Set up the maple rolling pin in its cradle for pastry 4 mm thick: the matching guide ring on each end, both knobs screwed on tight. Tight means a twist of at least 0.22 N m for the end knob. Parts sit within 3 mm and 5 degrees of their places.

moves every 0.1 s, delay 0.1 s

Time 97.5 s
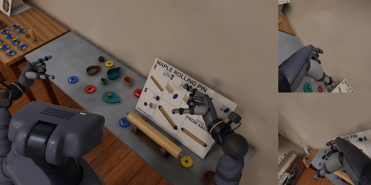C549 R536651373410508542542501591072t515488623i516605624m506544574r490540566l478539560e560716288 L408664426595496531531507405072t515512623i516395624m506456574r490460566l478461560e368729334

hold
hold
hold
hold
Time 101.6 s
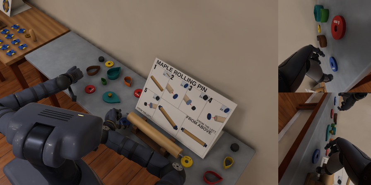C549 R480741410564566540447500585045t515506625i515588625m506544574r490540566l479539559e531711329 L405741484452565558423500436045t515494625i516412626m506457574r490460566l479461560e352692388

R504514504e497514491 L495515504
R503509502e497512492 L497509502
R502505500e498508494 L499505501
Re499503497 Lt500499500
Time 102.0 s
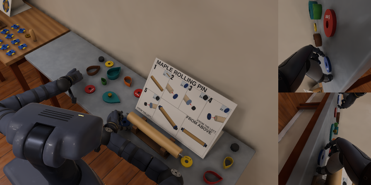C549 R482745411564565541447500584045t514506625i515588625m506544574r490540566l479539559e529716326 L404745486452565558423500436045t514494624i515412626m506457574r490460566l479461560e353694388

Lt501494500i500505500m500500499r500500499l500500499
Lt501489500i500510500m500500497r500500497l500500497
Rt502499499 Lt502487500i501512500l501500497
Rt502503500i501495500 Lt502489499i501511499m500500497r500500497
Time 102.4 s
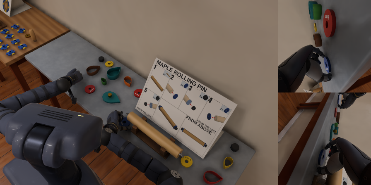C549 R482745411564565541447500585045t514506625i514588625m506544574r490540566l479539559e529716325 L404745486452565558423501436034t513487625i514419626m506457572r490460563l479461557e353694388

Lt502489499i501510499m500500497r500500497l501499498
Rt501505500 Li501510499m500500497l501500498
Ri500494500 Lt502490499m500500497r500500497l500500498
Lt502489499i501511499m500500497r500500497l500500498
Rt502504500i501494500 Lm500500497l500500498
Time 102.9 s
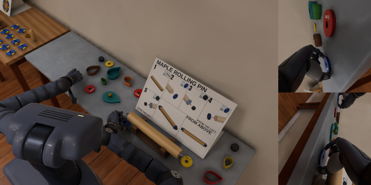C549 R482745411564565541447500585039t513509624i514583625m506544574r490540566l479539559e529716325 L404745486452565558423501436032t513485624i514420625m506457567r490460560l479460554e353694388

Rt502505500i501495500
Ri501495500 Li502511499m500500497r500499498l500499498
Ri501495500
Rt502504500i501495500
Ri501499500 Lm500499499r499499499l500499499
Rt502502500i501497500
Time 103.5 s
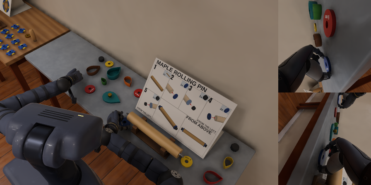C549 R482745411564565541447500585034t514513624i515580625m506544574r490540566l479539559e529716325 L404745486452565558423501436032t514485624i515420625m506456563r490459556l478459551e353694388

Rt502507500i501493500m500500498r500500498l500500498
Rt502510499i502489499m500500497r500500497l501500497 Lm500499500r500498499
R499501498 L500499499
R496501494t502510499i502488499m500500497r500500497l501501497 L502495498
R493498484500500502500m500500497r500500497 L506486494499500499500
R492494472500502504500i501489499m501500497l500500498 L511475488497500497500
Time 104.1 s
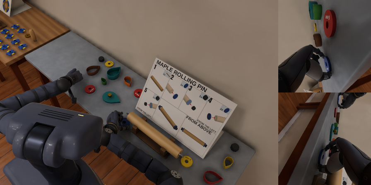C549 R481745410564565541447499585032t514514624i515579625m506544570r490540562l479540556e529717324 L405744485452566558423500436032t515485624i515420625m506455563r490457556l478459551e353693388

R499487461500506510500t501510499m501500497r500500497l500500498 L518469479493499494500
R511482454501511517500 L527468472489499490500
R524479452502515523500m500500497r500501497l500501498 L534471467485498486500
R533479454502517527500e525516456 L538475464481498482500e502491508
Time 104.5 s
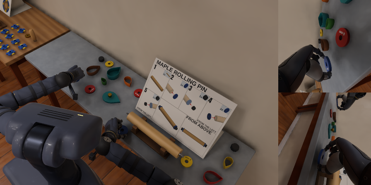C549 R482739392554576535457489590032t515514624i515578625m507544567r490540559l479540553e535724312 L414732475460578549424502435032t515485624i515420626m506455563r490457556l478459551e351689389

R539480457502518529500t500510499m500500497r500501498l500501498e526513451 L539480463479498480500
R543481460502519529500e524511446 L540485462479498480500
R546482463502519529500e523507441 L541489463479498480500
R549484465502518529500m500501499r499501499l500501499e523502437 L542493463479498480500
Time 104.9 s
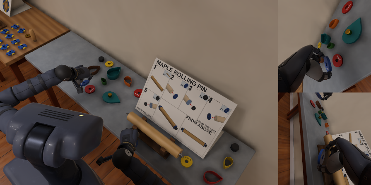C549 R498731374525593528491474596032t515514624i515578625m507544564r490541557l478541551e546728289 L432724458484596522427503432032t515485624i515420626m506455563r490457556l478459551e353687392

R552486466502518529500e522496433 L542497463479498480500
R554488468503519529500e520489430 L542500463479498480500
R555491471503519529500 L542503464479498480500
R556495474502518529500 L543506464479498480500
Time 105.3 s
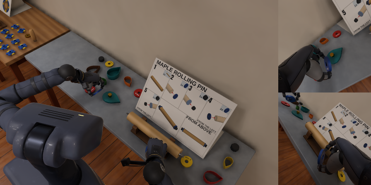C549 R519726360490595529529475592033t515514624i515578625m507545563r490542556l478542551e555724258 L451724441513599491430503429032t515485624i515420626m506455563r490457556l478459551e355686396

R558499480502517529500 L544509466479498480500
R559505485503517528500 L544512468480498480500
R554511493503516525500 L540514474483498482500e515531500
R543517501502512519500 L535515481487499486500e518539497
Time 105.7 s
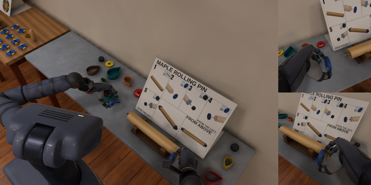C549 R543726352460583539559491580033t515514624i515578625m507545563r490542556l478542551e556713236 L471727425539585464432501427032t515485624i515420626m506455563r490457556l478459551e360693398

R530518507501508512500 L527514490491499491500
R517514508500504505500 L518511497
R507508505 L509507500
R502503501500500500500 L503503500500500499500
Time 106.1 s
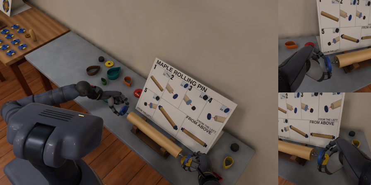C549 R554732355452576544567500574033t515514624i515578625m507545563r490542556l478542551e556715236 L482732421548576456433500426032t515485624i515420626m506455563r490457556l478459551e366703397

hold
hold
Rt499510499r500501499
R499500501
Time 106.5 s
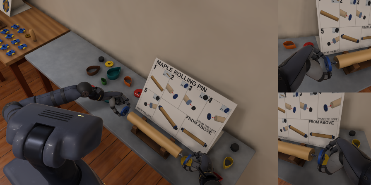C549 R554733355452575544567500574033t515514624i515578625m507545563r490542556l478542551e556715236 L482733421549575456433500426032t515485624i515420626m506455563r490457556l478459551e366704397

L500500499
R497499501 L501500498
R495499502500501500500 L503500496500501500500
R494500504 L504500495
